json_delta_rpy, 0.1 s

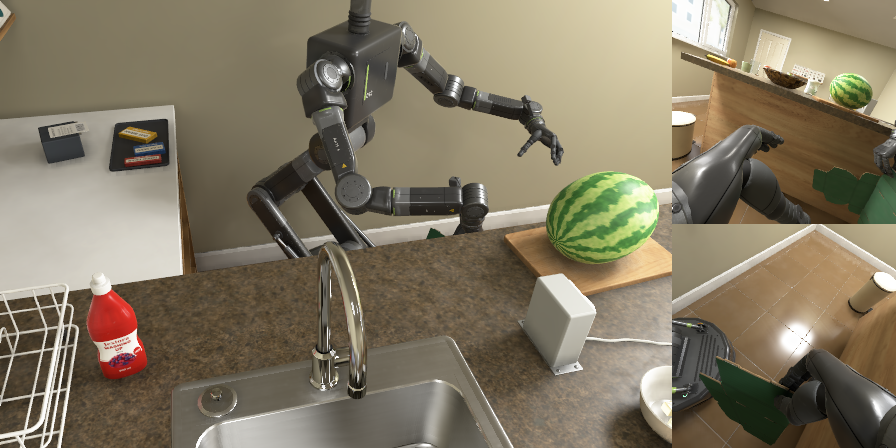R 470 -196 749, -42 -20 -88, 46 79 -40, 0, tips 14 39 124, 20 51 125, 4 51 124, -13 49 121, -28 49 110. L 530 337 825, 0 -88 -47, -96 13 -24, 96, tips 16 12 123, 21 -104 125, 4 -107 125, -13 -107 121, -28 -104 102. Base. Camera 857 -1435 1740, -43 68 -59, 84 54 2

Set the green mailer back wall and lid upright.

{"left": {"position": {"x": 3.7, "y": -10.1, "z": -0.2}, "rotation": {"roll": -0.7, "pitch": -0.2, "yaw": -0.9}}}
